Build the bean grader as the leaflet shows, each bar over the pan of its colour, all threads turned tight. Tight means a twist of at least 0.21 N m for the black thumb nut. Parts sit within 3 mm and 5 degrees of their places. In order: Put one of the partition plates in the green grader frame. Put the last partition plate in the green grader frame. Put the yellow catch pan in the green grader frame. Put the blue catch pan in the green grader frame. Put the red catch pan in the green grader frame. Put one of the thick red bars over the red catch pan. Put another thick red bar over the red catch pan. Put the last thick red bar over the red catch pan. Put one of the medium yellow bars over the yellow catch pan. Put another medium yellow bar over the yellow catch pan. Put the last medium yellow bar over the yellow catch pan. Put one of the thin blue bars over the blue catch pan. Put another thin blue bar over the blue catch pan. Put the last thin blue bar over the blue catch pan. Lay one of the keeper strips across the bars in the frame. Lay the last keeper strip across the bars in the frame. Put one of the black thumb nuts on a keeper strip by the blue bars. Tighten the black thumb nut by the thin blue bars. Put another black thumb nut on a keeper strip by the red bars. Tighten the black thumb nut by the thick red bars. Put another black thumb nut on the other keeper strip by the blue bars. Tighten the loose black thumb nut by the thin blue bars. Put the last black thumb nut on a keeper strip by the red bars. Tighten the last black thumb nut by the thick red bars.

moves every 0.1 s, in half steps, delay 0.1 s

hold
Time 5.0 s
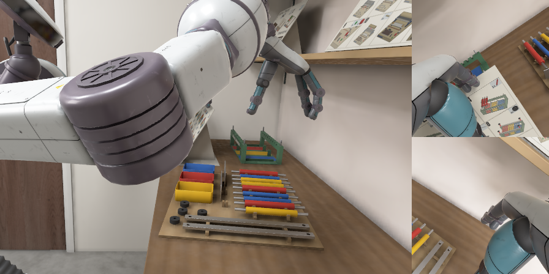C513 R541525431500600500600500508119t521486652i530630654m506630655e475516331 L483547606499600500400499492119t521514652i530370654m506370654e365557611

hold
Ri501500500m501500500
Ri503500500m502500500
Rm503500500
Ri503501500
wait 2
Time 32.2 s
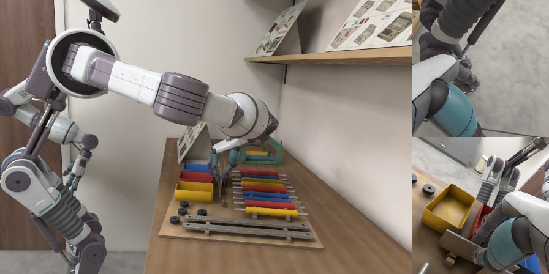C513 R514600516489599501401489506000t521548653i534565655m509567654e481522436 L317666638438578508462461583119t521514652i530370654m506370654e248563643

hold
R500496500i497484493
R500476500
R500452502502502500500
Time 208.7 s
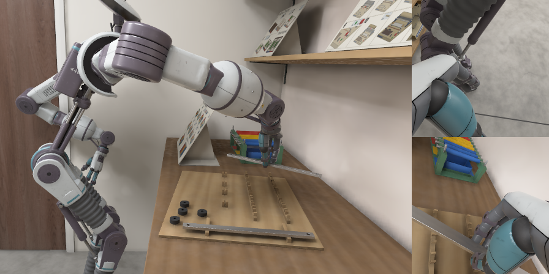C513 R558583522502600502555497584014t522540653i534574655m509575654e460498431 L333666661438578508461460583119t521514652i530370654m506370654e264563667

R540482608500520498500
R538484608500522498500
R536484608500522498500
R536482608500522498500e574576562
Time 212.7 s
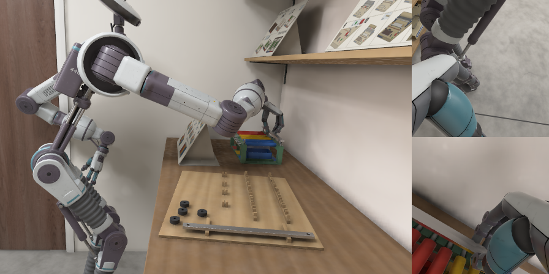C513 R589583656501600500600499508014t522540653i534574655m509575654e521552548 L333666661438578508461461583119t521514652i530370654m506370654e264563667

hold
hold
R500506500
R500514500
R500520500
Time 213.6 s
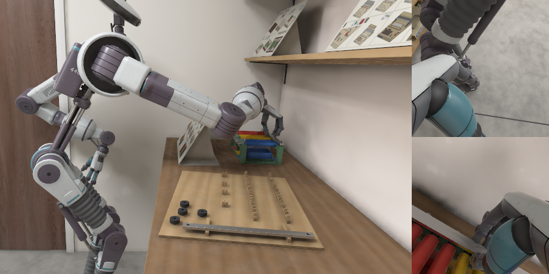C513 R589587656501600500600499508014t522540653i534574655m509575654e520554548 L333666661438578508461461583119t521514652i530370654m506370654e264563667

R500502500t503521493i498489496m499490496
Rt501507498i499496499m500497499
Rt500499500i500501500m500501500
hold
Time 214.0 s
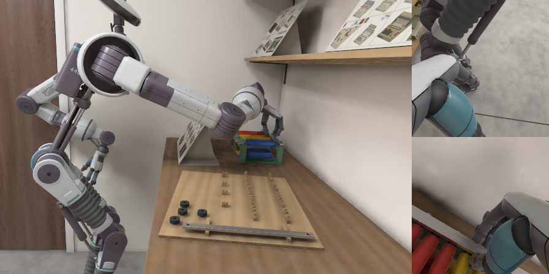C513 R589587656501600500600499508015t522539653i533575655m509575654e520554548 L333666661438578508461461583119t521514652i530370654m506370654e264563667

Ri500501500
Rt500500499i500501500m500501500
Rt500498500i500503500m500503500
Rt500496500i500505500m500504500
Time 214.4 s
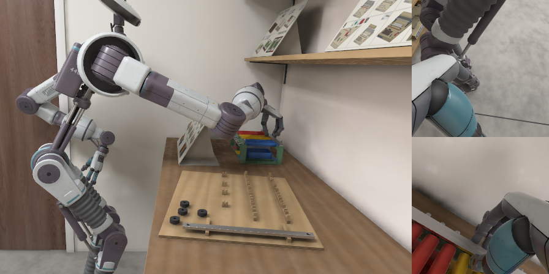C513 R589587656501600500600499508018t522538653i533576655m509576654e520554548 L333666661438578508461461583119t521514652i530370654m506370654e264563667

Ri500506500
Rt499496500
hold
Ri500499500
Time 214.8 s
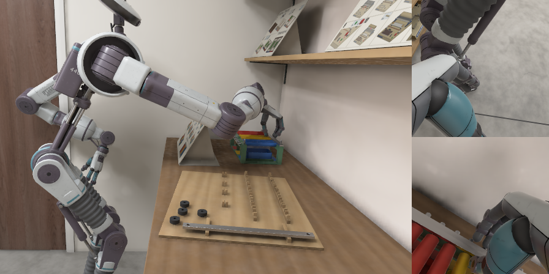C513 R589588656501600500600499508026t523534653i533582654m509580654e520554548 L333666661438578508461461583119t521514652i530370654m506370654e264563667

hold
Ri500501500m500501500
Rt499503500i500499500m500499500
R500498500
R500484498
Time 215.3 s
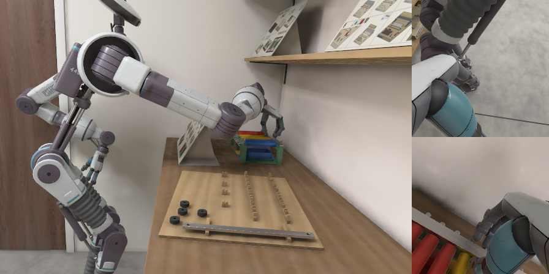C513 R589588656501600500600499508026t522534653i533581654m509580654e520554548 L333666661438578508461461583119t521514652i530370654m506370654e264563667

R500466498t499502500e508480498
R500452500t499499501i500501500m500502500e510474499
R500452500e508476504
R498472500e504486504
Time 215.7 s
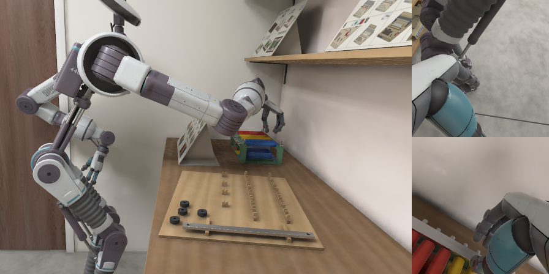C513 R589579656501600500600499508025t521535653i533581654m509580654e522550548 L333666661438578508461460583119t521514652i530370654m506370654e264563667

R500486502t500499500
hold
hold
hold
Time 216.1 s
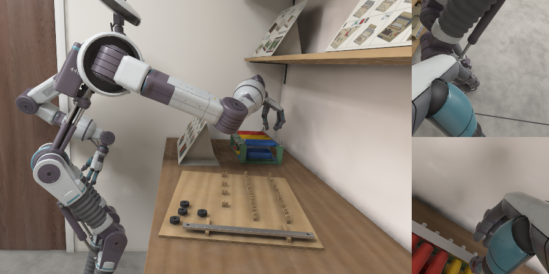C513 R589578656501600500600499508026t521535653i533581654m509581654e522549549 L333666661438578508461461583119t521514652i530370654m506370654e264563666

hold
Re504492498
Re511472489
Re517454483
Re519444483
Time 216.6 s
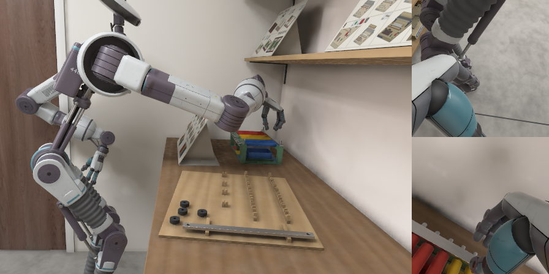C513 R589578656501600500600499508026t521535653i533581654m509581654e523546548 L333666661438578508461461583119t521514652i530370654m506370654e264563666

Re517444483
R502498498e515442485
Re511450489
hold
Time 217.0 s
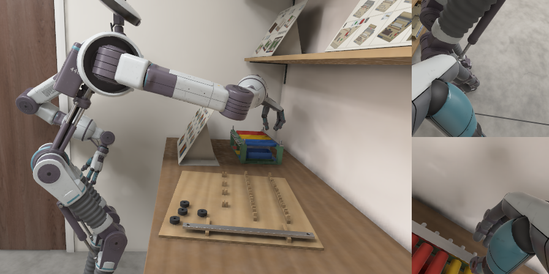C513 R589578656501600500600499508026t521535653i533581654m509581654e526535544 L333666661438578508461460583119t521514652i530370654m506370654e264563667

hold
hold
hold
R495482480500496500500t500502500
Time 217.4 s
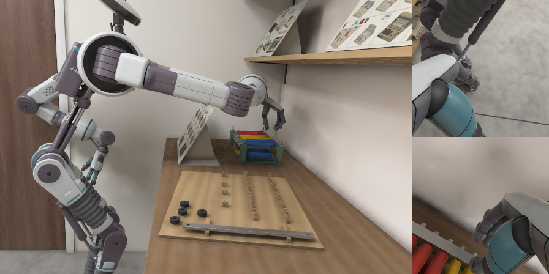C513 R589578656501600500600499508026t521535653i533581654m509581654e527531544 L333666661438578508461461583119t521514652i530370654m506370654e264563666

R488466459500492500500t501506499i500498500m500498500
R480472427500486500500t500502500i500499500m499500500e501488410
R472496403500482500500t500499500m500499500e493496382
R471510387500480500500e484502367
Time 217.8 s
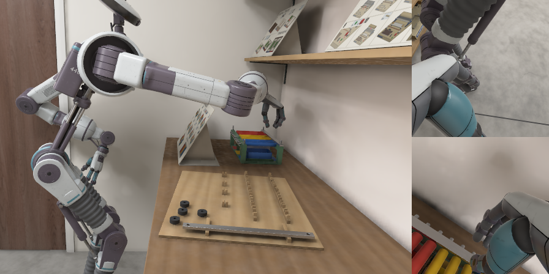C513 R586573646502600500599498516022t522538653i533580654m509580654e527530534 L333666661438578508461461583119t521514652i530370654m506370654e264563666

R469510388500480502500e474504365
R467512388500478502500e468500370
R467512390500478502500e460498370
R467514388500480502500e454492374
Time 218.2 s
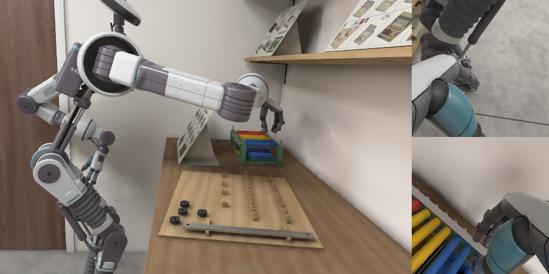C513 R579575619503600500595497532024t521535653i533580654m509580654e520530500 L333666661438578508461461583119t521514652i530370654m506370654e264563666

R469512388500480502500e449488379
R469512388500478502500e443484381
R469514388500478502500e435480382
R467512388500480502500
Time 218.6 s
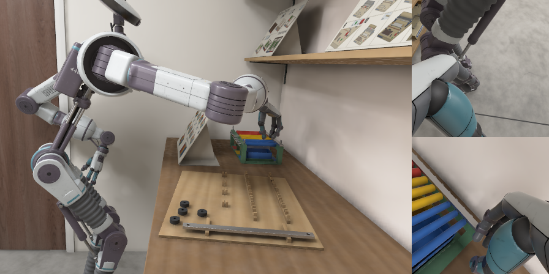C513 R573578599503600501589497545024t521535653i533580654m509580654e512528481 L333666661438578508461461583119t521514652i530370654m506370654e264563666

R467510388500480502500
R467512388500478502500
R469512388500478502500
R469512388502480502500
